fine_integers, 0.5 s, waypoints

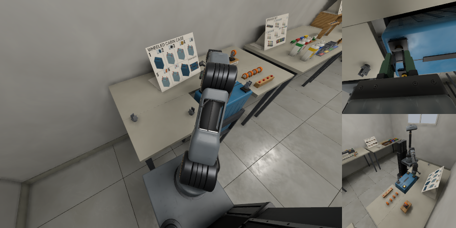R 475 -371 94, 0 0 -100, 6 -100 0, 27. Base. Head -27 52. Camera 7 132 609, 55 -28 -79, -46 -89 0
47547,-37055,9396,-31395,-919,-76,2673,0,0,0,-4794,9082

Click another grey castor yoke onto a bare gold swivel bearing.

47520,-37018,7279,-31405,-920,-84,0,-2,0,-3,-4776,9082
